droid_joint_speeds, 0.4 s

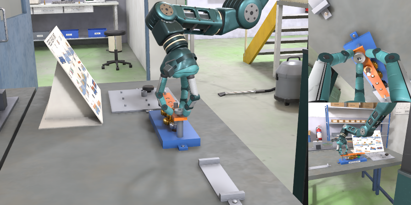R joints -4 34 64 40 -103 85, 546 99 99, 1 0 -100, 27 -96 1, 31, tips 0 -24 152, 21 12 152, -20 12 152. Torso joints 839. Camera 1050 1047 429, -40 -87 -28, -91 42 -2

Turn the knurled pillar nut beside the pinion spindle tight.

[-0.03, 0.16, -0.30, -0.11, -0.26, -0.55, 0.78, 0.000, -0.003, 0.000, 0.003, 0.003, 0.000, -0.003, 0.003, 0.000, 0.000]
